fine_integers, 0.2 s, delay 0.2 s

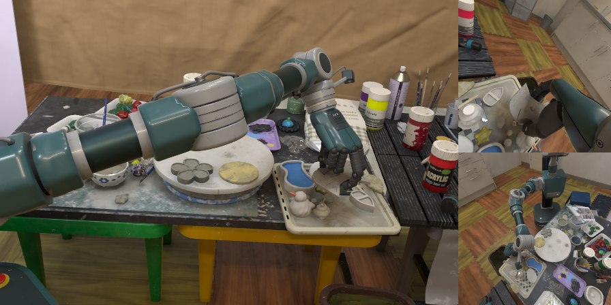R 683 -352 106, 1 0 -100, -15 -99 0, 57, tips 15 9 125, 24 81 126, 6 81 126, -10 41 64, -21 39 58. Camera -65 -764 604, 63 61 -49, 72 -69 5
68296,-35198,10617,-31289,2382,-181,5661,1477,939,12453,2400,8109,12553,596,8091,12562,-989,4062,6440,-2137,3947,5818

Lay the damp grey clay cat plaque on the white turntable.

66092,-24777,10980,-31398,1540,-176,4121,1486,1288,12453,2398,7971,12546,579,7955,12541,-1000,3998,6369,-2112,3947,5818
